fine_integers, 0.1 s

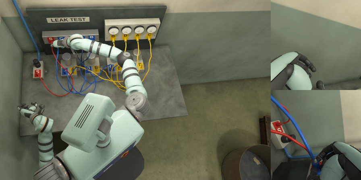R 683 -165 222, 53 -11 -84, 52 83 21, 0, tips 14 28 89, 16 49 91, 5 29 66. L 451 156 222, 74 -44 -52, -51 -86 0, 14, tips 14 -21 90, 14 -59 91, 6 -36 63. Base. Camera -125 97 1340, 23 -37 -90, -65 -75 14
68306,-16505,22185,7897,24518,725,0,1420,2829,8905,1589,4863,9121,468,2904,6569,45149,15599,22230,24375,-6665,13780,1433,1407,-2059,9024,1415,-5854,9138,552,-3649,6281,0,0,0

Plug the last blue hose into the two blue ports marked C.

68006,-17718,21153,8021,24424,776,0,1653,4270,8128,1840,3279,8064,469,2904,6596,45159,15593,22229,24377,-6668,13780,1458,1344,-2021,9086,1349,-5910,9128,553,-3651,6292,0,-2,1
